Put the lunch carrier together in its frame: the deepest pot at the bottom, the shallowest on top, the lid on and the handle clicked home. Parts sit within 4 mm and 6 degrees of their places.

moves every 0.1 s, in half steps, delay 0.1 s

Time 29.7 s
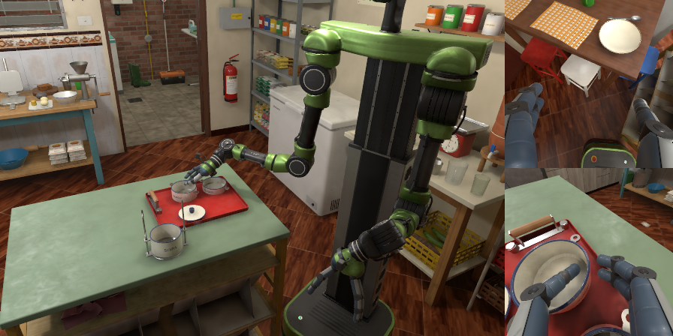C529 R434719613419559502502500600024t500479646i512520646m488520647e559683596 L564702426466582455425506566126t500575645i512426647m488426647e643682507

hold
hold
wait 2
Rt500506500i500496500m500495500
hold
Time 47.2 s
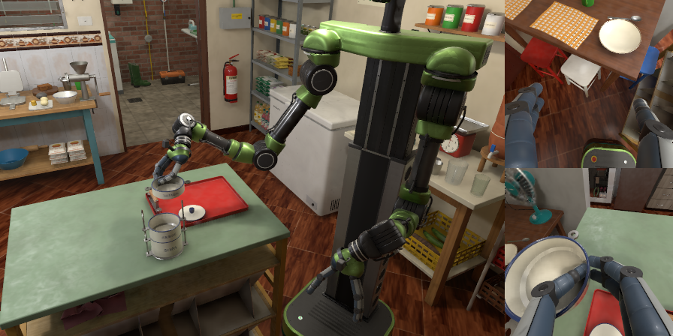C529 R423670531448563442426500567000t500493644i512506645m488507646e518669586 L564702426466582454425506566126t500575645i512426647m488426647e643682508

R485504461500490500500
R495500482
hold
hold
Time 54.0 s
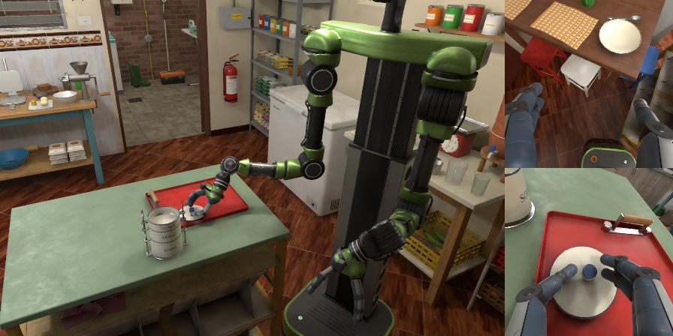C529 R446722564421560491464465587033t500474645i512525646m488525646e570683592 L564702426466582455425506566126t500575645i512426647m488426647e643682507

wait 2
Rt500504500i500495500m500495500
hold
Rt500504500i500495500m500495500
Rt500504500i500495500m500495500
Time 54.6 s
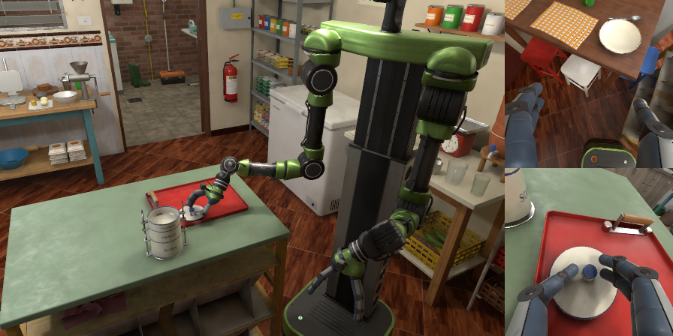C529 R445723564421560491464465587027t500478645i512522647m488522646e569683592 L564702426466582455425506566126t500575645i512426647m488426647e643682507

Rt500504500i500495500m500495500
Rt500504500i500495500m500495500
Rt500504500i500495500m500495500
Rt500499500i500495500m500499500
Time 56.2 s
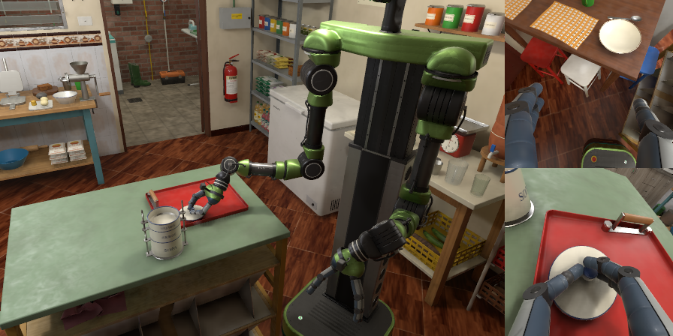C529 R445723564421560491464465587007t500484644i512501643m488516647e570683592 L564702426466582455425506566126t500575645i512426647m488426647e643682507

R501452501
R501430501
R501422501499500501500
R501430501
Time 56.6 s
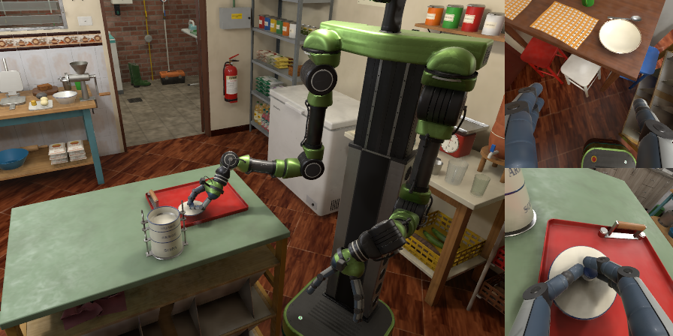C529 R445715565421560491464465587007t500484644i512501643m488516647e569683592 L564702426466582455425506566126t500575645i512426647m488426647e643682507

R501450501
hold
hold
hold
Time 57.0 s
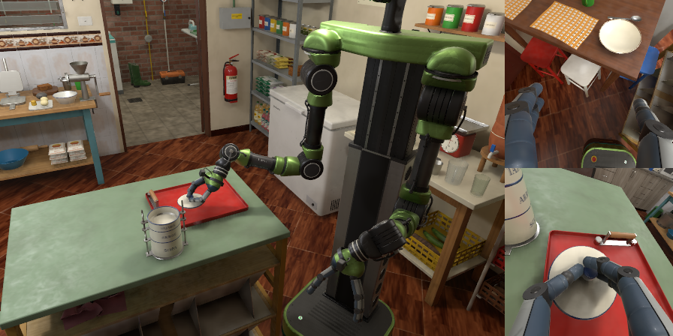C529 R445707565421560491464465587007t500484644i512501643m488516647e568683592 L564702426466582455425506566126t500575645i512426647m488426647e643682507

hold
R500480489500498500500
R495462476500496500500
R488434455500492500500
R485414441500488500500
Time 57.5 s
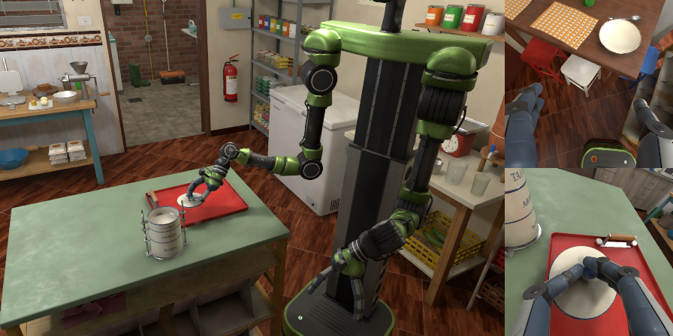C529 R445705563421560490464465586007t500484644i512501643m488516647e567683592 L564702426466582454425506566126t500575645i512426647m488426647e643682507

R479398430500486500500
R478390423500484500500t500508498m500487495
R477386417500484500500
R476386416501482501500
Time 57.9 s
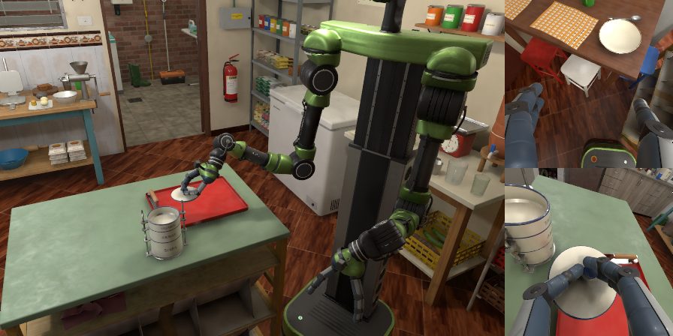C529 R442690552422560485458465584007t500484644i512501643m488516647e557683590 L564702426466582454425506566126t500575645i512426647m488426647e643682507

R476390413501482501500
R475396408501482501500
R473414399501480501500
R470438387501478501500
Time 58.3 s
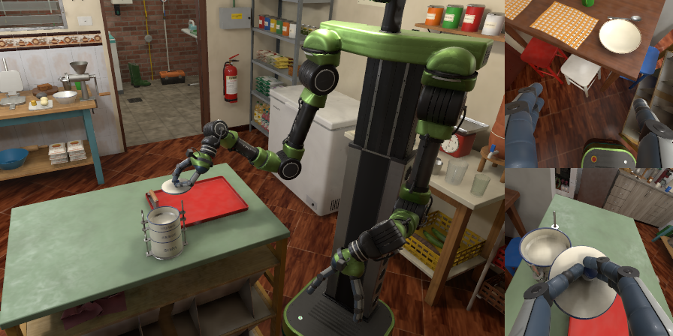C529 R437672538423560478450464579007t500484645i512501643m488516647e541679584 L564702426466582454425506566126t500575645i512426647m488426647e643682508

R468474383501476501500
R470504390501478501500
R479528418501484501500
R488538449
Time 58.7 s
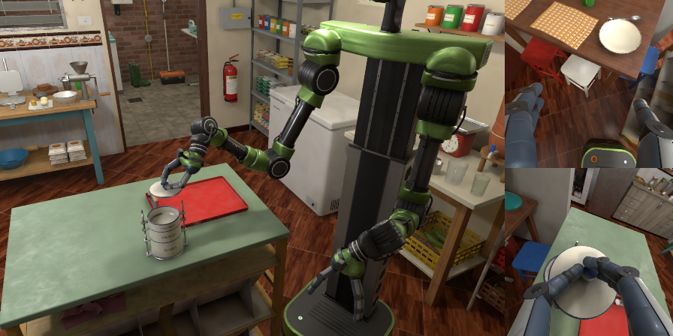C529 R432666519426560469441463571007t500484645i512501643m488516647e529674576 L564702426466582454425506566126t500575645i512426647m488426647e643682508

R497530477
R501518493
hold
hold
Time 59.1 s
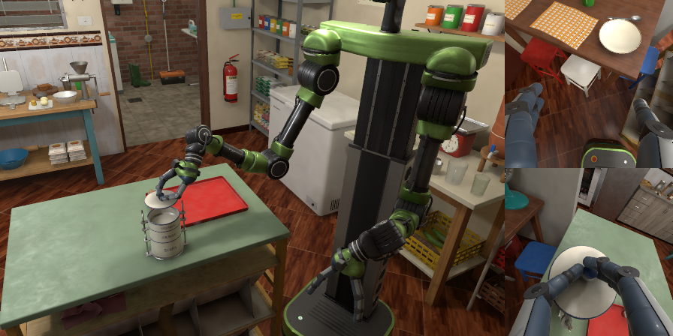C529 R430671512427560467438463569007t500484645i512501643m488516647e529673574 L564702426466582454425506566126t500575645i512426647m488426647e643682508

Rt500509497i500500501m500486495
hold
R501504501
R501518501499498499500
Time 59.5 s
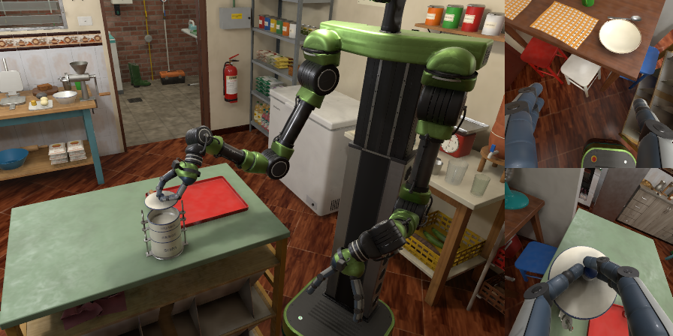C529 R430672512427560467438463569007t500484645i512501644m488516647e529673574 L564702426466582455425506566126t500575645i512426647m488426647e643682508

R503536500
R503550500
R504556501
R504552501
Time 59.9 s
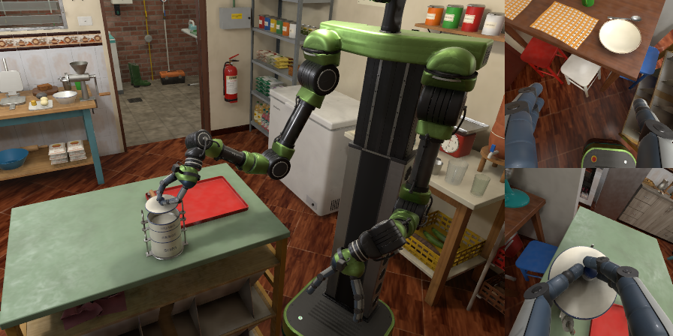C529 R430677512428560466437463569007t500484645i512501644m488516647e531674575 L564702426466582454425506566126t500575645i512426647m488426647e643682508

R503544503
R501534501
R501526501
hold
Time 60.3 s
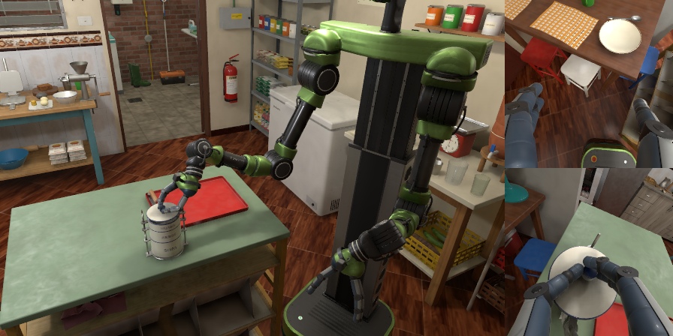C529 R430685512428560466437463569007t500484645i512501644m488516647e533675576 L564702426466582455425506566126t500575645i512426647m488426647e643682508

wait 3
Rt500504499m500493498
Rt500499500m500499500
Rt500498500i500502500m500501500
Rt500497500i500503500m500503500
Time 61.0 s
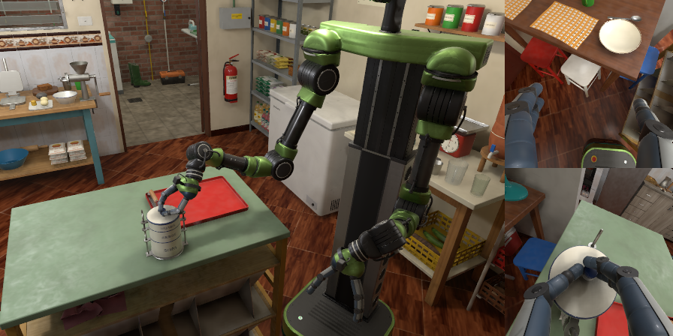C529 R430687512428560466437463569008t500483645i512501644m488517647e534676577 L564702426466582455425506566126t500575645i512426647m488426647e643682508

Rt500497499i500505500m500504499
Rt500492500i500514501m500508499
Rt500492501i500520502
Rt500494501i500518502m500504500
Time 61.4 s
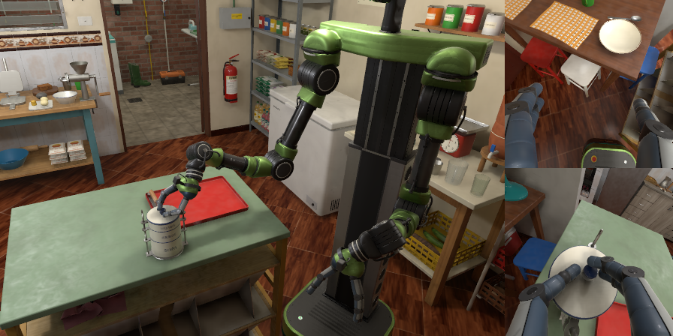C529 R430687512428560466437463569020t500478644i512509645m488523646e534675577 L564702426466582455425506566126t500575645i512426647m488426647e643682508

Rt500495501
Rt500495501
R511494505t500495501i500503500
R526482511t500495501
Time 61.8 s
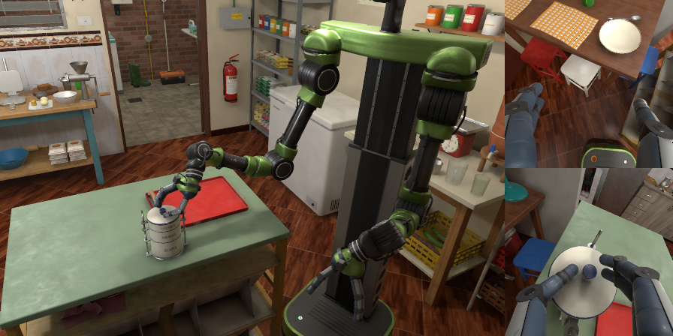C529 R430686512428560466437463569032t500476645i512524646m488525646e534675577 L564702426466582455425506566126t500575645i512426647m488426647e643682508

R541468523
R553450535497500500500
R545448546491506497500t500502500
R525454552479512493500
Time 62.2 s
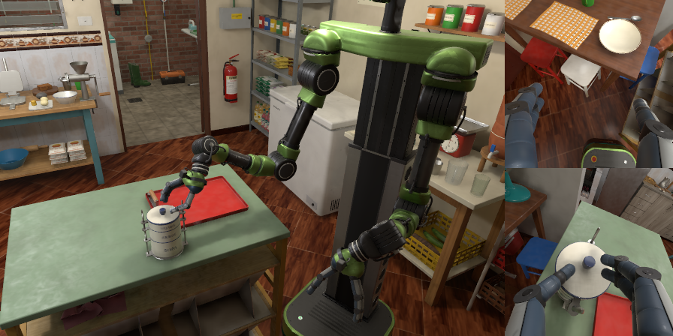C529 R436681515428560465437464569037t500471646i512525646m488525646e537677578 L564702426466582455425506566126t500575645i512426647m488426647e643682508

R502466555470520488500
R487472560463522486500
R478476563462524485500
R476478565460524486500
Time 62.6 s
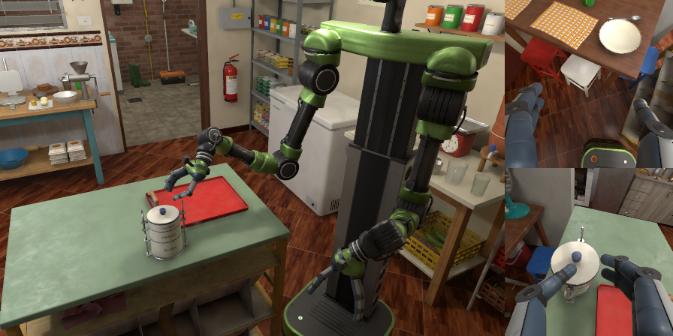C529 R437675524428559463443480580034t500473646i512525646m488525646e540678582 L564702426466582455425506566126t500575645i512426647m488426647e643682508

R476482568460526486500
R476488568462526488500
R477498567463526486500
R478506563463526486500
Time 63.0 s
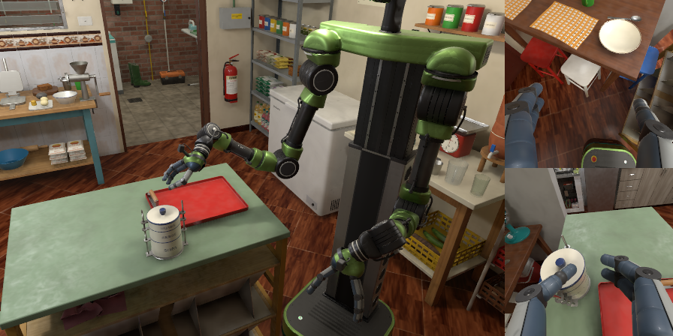C529 R432673535427556461455503589034t500474646i512525646m488525646e542679587 L564702426466582455425506566126t500575645i512426647m488426647e643682508

R478514560464528485500
R478518557464530485500
R478526557464530485500
R481532557466530486500
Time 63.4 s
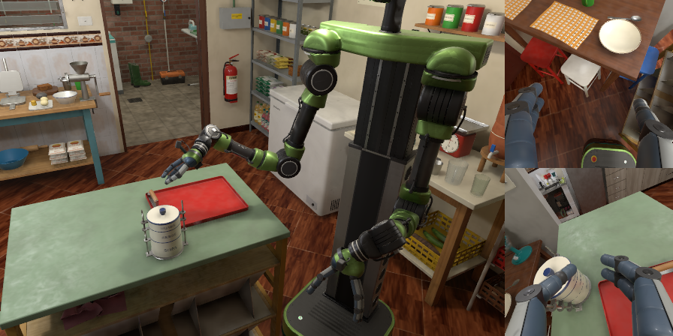C529 R428675545426555461470525592034t500474646i512525646m488525646e544680590 L564702426466582455425506566126t500575645i512426647m488426647e643682508

R480536558466530486500
R481540557466530486500
R480542555464530485500
R480544555464530485500
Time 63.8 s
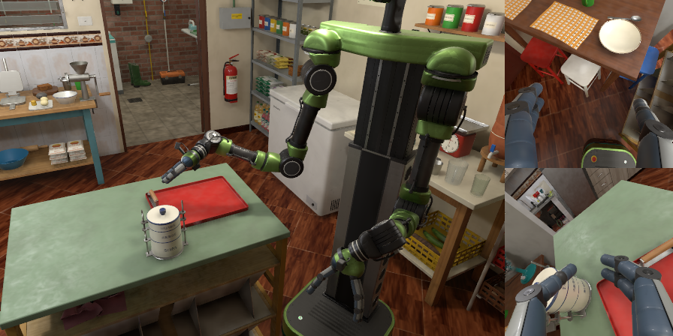C529 R425681554424553463489545588034t500474646i512525646m488525646e548681592 L564702426466582455425506566126t500575645i512426647m488426647e643682508

R480544555466532484500
R481546554467532485500
R481544554467532485500
R482542553469532486500
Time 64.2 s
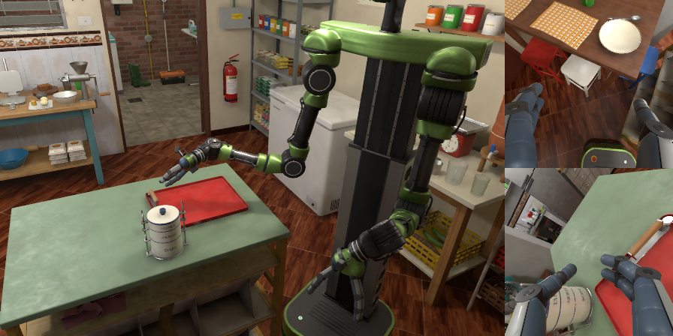C529 R420690564423554466511564576034t500474646i512525646m488525646e551682593 L564702426466582455425506566126t500575645i512426647m488426647e643682507

R482542553469534486500
R482544550469534486500
R482546550467534485500
R482546550467532485500
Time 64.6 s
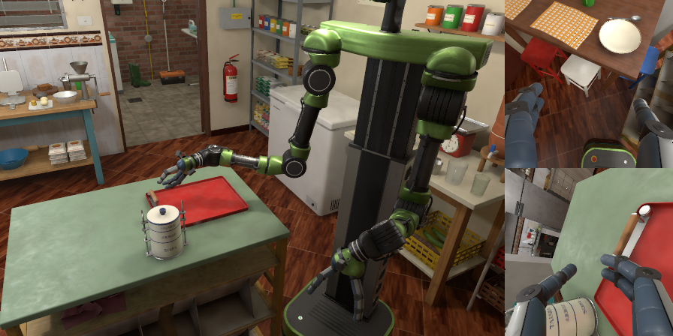C529 R417696572421554470527574562034t500474646i512525646m488525646e552682593 L564702426466582455425506566126t500575645i512426647m488426647e643682507

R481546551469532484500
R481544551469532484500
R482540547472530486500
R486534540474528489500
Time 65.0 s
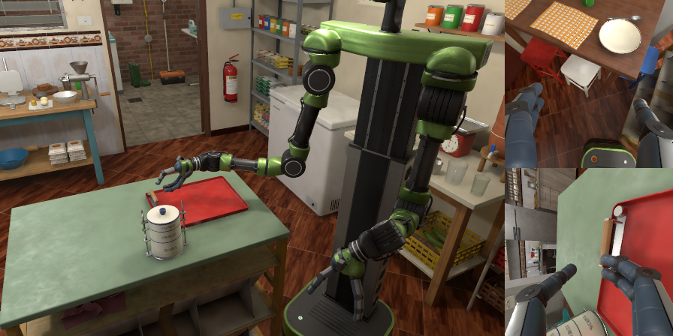C529 R414704580422557474544580541034t500474646i512525646m488525646e551682594 L564702426466582455425506566126t500575645i512426647m488426647e643682507

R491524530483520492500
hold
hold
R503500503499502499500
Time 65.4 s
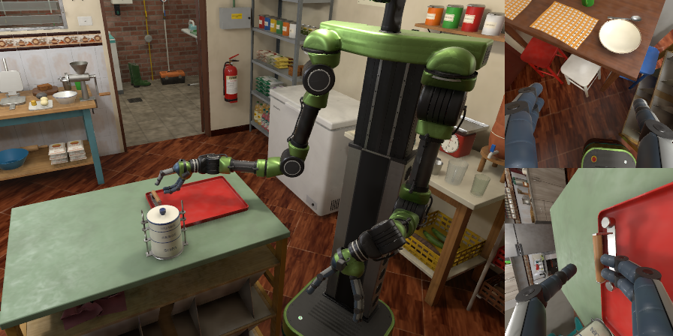C529 R412709585422558477551581529034t500474646i512525646m488525646e550682594 L564702426466582454425506566126t500575645i512426647m488426647e643682507

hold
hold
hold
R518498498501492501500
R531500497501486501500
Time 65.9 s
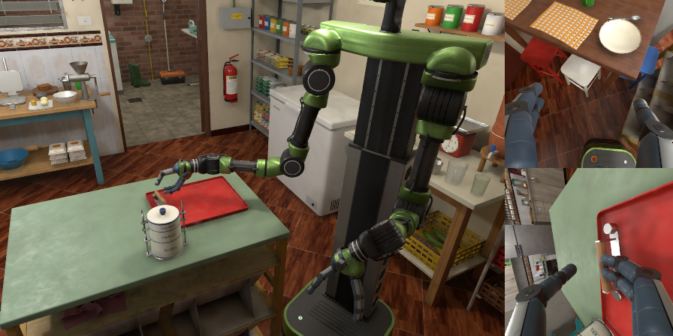C529 R412709585422558477552581528034t500474646i512525646m488525646e550682594 L564702426466582454425506566126t500575645i512426647m488426647e643682507

R534516494500482503500
R522532491499484501500
R501544487
R483542486
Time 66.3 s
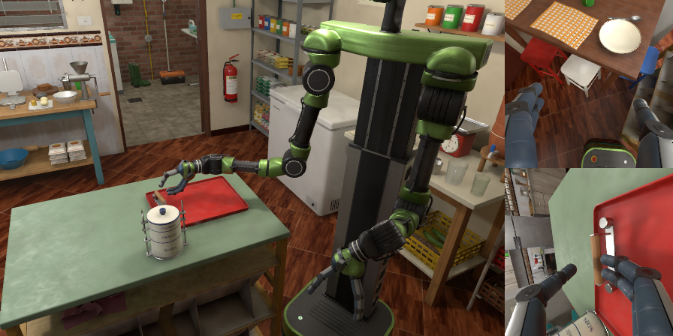C529 R416711584423557471549581532034t500474646i512525646m488525646e553682594 L564702426466582454425506566126t500575645i512426647m488426647e643682507

R470536485
R469528486
R479518490
hold
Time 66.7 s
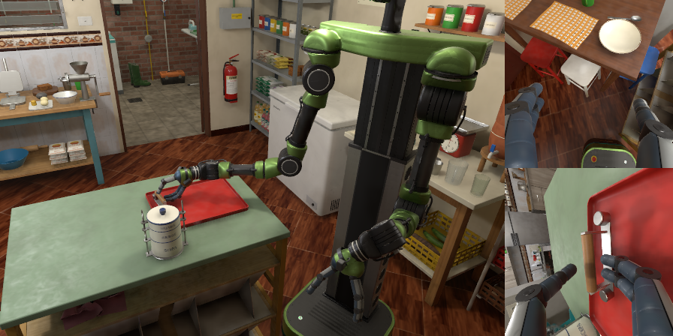C529 R412718581424557469548581533034t500474646i512525646m488525646e547681594 L564702426466582455425506566126t500575645i512426647m488426647e643682507

hold
hold
hold
hold
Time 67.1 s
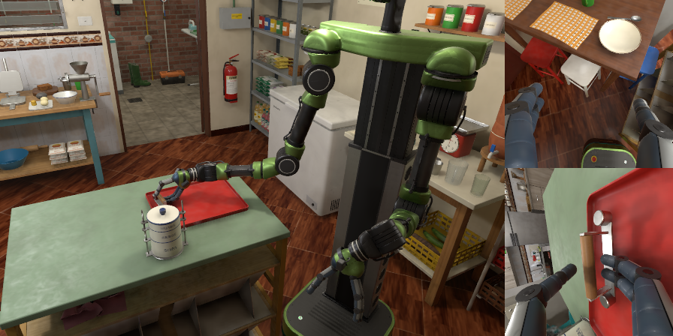C529 R411719581424557469548581533034t500474646i512525646m488525646e545680595 L564702426466582454425506566126t500575645i512426647m488426647e643682508

Rt500505500i500496500m500495500
hold
Rt500506500i500496500m500495500
Rt500506500i500496500m500495500
Rt500506500i500496500m500495500
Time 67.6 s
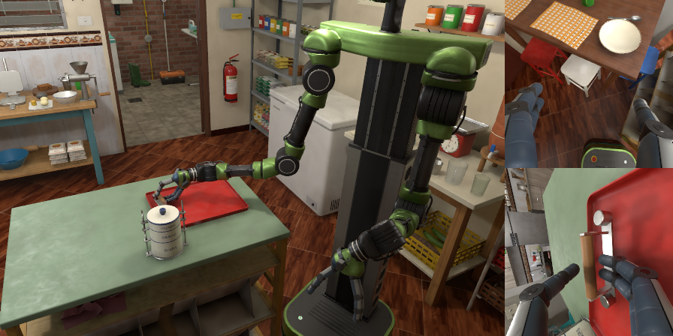C529 R411719581424557469548581533024t500479646i512521646m488520646e545680595 L564702426466582454425506566126t500575645i512426647m488426647e643682507

Rt500506500i500496500m500495500
Rt500506500i500496500m500495500
Rt500501500i500496500m500501500
Ri500496500m500500499
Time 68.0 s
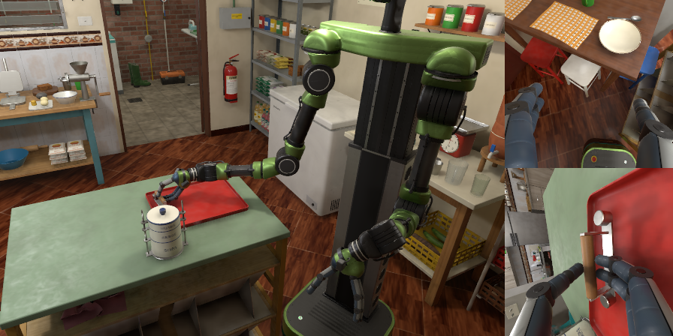C529 R411719581424557469548581533015t500484646i512517647m488517647e545680595 L564702426466582454425506566126t500575645i512426647m488426647e643682507

Rt500509497i500496499m500493498
Rt500523489i500486494m500483494
Rt500533480i500477488m500474488
Rt500534477i500474486m500472486
Rt500533479i500474487
R501492501
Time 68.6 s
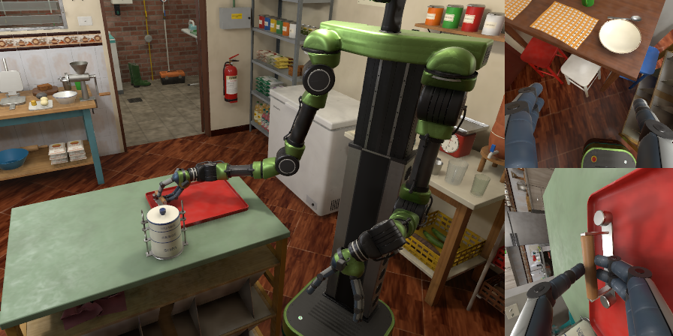C529 R411719581424557469548581533011t500488644i512516646m488516646e545680595 L564702426466582454425506566126t500575645i512426647m488426647e643682507

R500482500
R500466500m500471486
R501448501
R504442501
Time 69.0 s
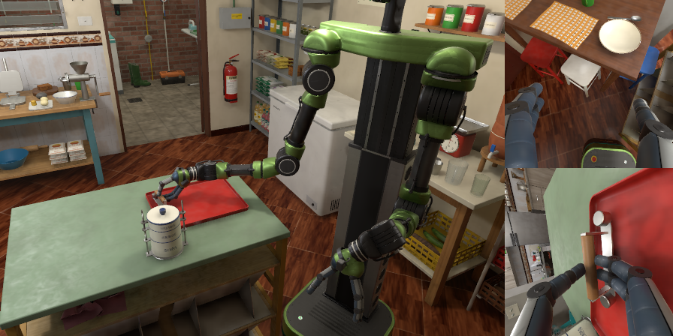C529 R411717581424558469548581533011t500488644i512516646m488516646e546680594 L564702426466582455425506566126t500575645i512426647m488426647e643682507

R504446501
R504460501
R503476500
hold
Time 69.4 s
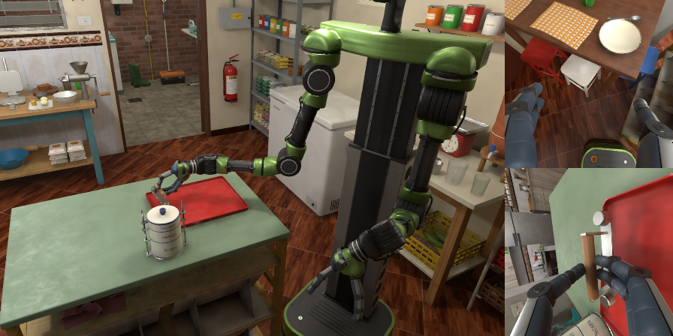C529 R411709581424557469548581533011t500488644i512516646m488516646e547681594 L564702426466582454425506566126t500575645i512426647m488426647e643682508

Rt500531481i500473487m500471485
hold
hold
R507490487501492501500
R509480473503482500500
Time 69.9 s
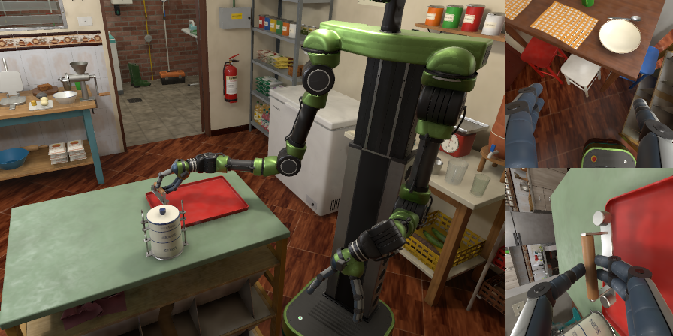C529 R411708581424557469548581533011t500488644i512516646m488516646e547681594 L564702426466582454425506566126t500575645i512426647m488426647e643682507

R515466453503470500500
R519456440501462499500
R522450432501456499500
R522446429503454500500
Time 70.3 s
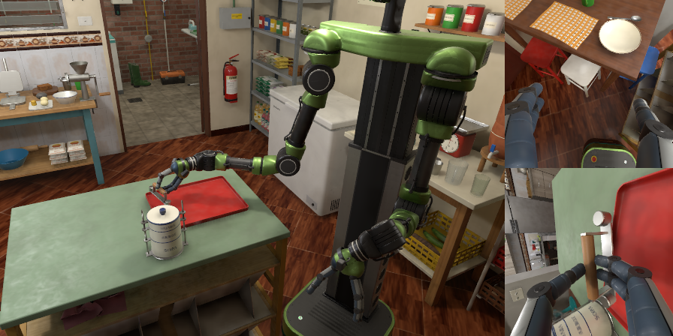C529 R413704574429558460543581540011t500488644i512516646m488516646e546681594 L564702426466582454425506566126t500575645i512426647m488426647e643682508

R523446428503452500500
R521446426503452500500
R521446426501452499500
R521446426501452499500
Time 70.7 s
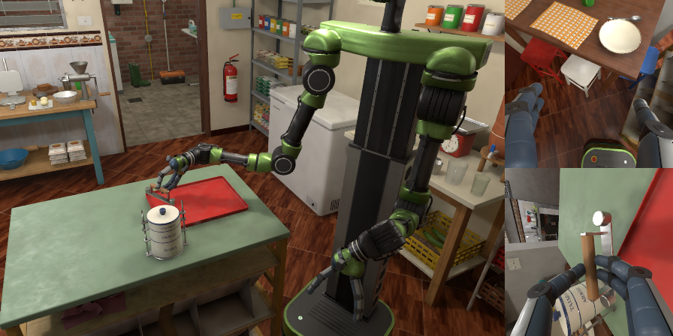C529 R416695562442559444531580551011t500488644i512516646m488516646e540679595 L564702426466582454425506566126t500575645i512426647m488426647e643682508

R521446426501452499500
R521446426503452500500
R521446423503452500500t500530482i500473486m500470484
R521446426503452500500
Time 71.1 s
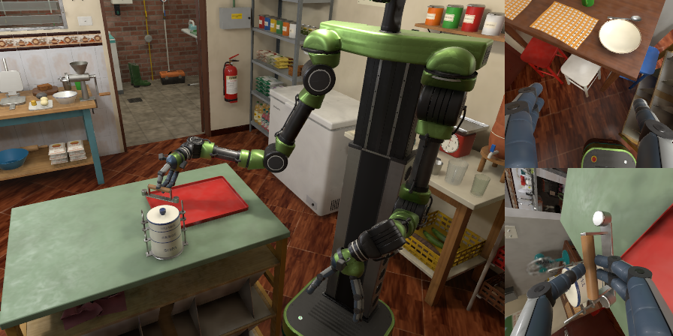C529 R419687549459560431517579559011t500488644i512516646m488516646e531676594 L564702426466582454425506566126t500575645i512426647m488426647e643682508

R521446423503452500500
R521446426503452500500
R521446423504452499500
R520446425503454497500
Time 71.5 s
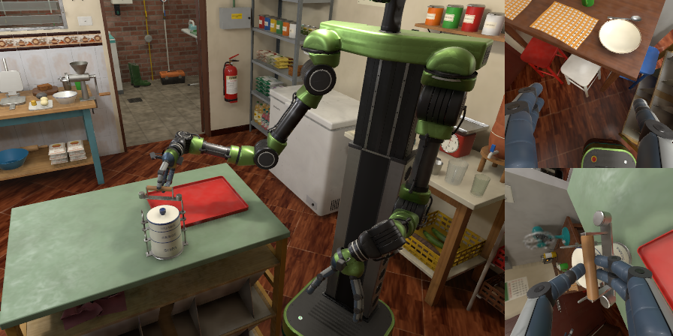C529 R423679536479561424500578563011t500488644i512516646m488516646e521671591 L564702426466582454425506566126t500575645i512426647m488426647e643682508

R521444423501454499500
R520446425501454499500
R520450428503452500500
R517458436503454500500
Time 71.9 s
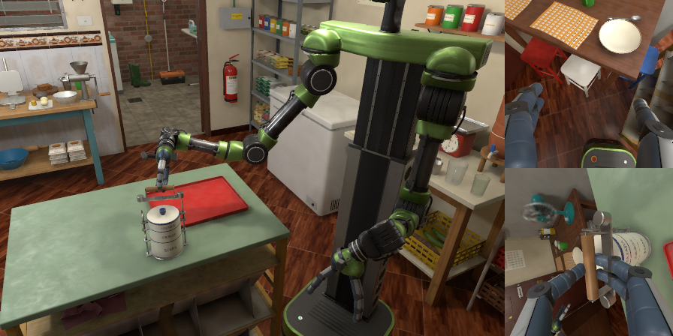C529 R426671524500562422484577562011t500488644i512516646m488516646e509662586 L564702426466582454425506566126t500575645i512426647m488426647e643682508

R515478450503466500500
R514500466
R510508481
R507506493
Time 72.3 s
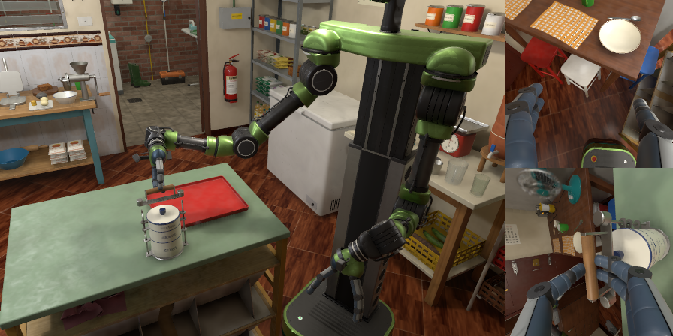C529 R429667515517564425472576558011t500488644i512516646m488516646e500653581 L564702426466582454425506566126t500575645i512426647m488426647e643682508

hold
hold
hold
R504504499
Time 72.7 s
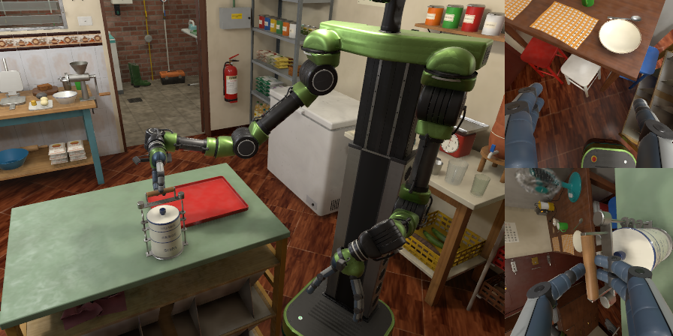C529 R429668514517564425472576558011t500488644i512516646m488516646e500653580 L564702426466582454425506566126t500575645i512426647m488426647e643682508

R506510500
R506518500
R506520500
R504524501
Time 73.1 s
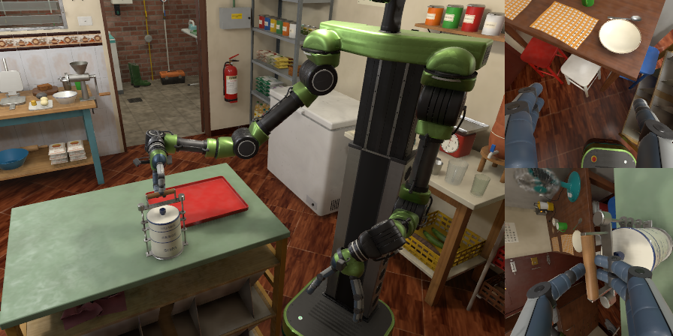C529 R429670513517564425472576558011t500488644i512516646m488516646e500654580 L564702426466582454425506566126t500575645i512426647m488426647e643682508

R504526501t500529483m500469483
R503528503
R503526503
R501528504500500500500
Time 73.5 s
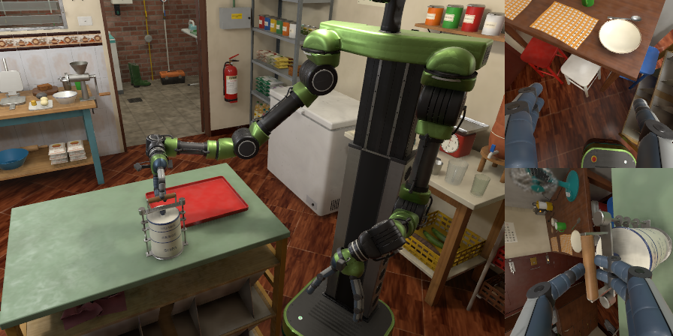C529 R429674514517563425471576558011t500487644i512515646m488515646e501654581 L564702426466582454425506566126t500575645i512426647m488426647e643682508

R501534504
R501534501t500532482i500476488m500473485
R501532501t500536478m500476488
hold
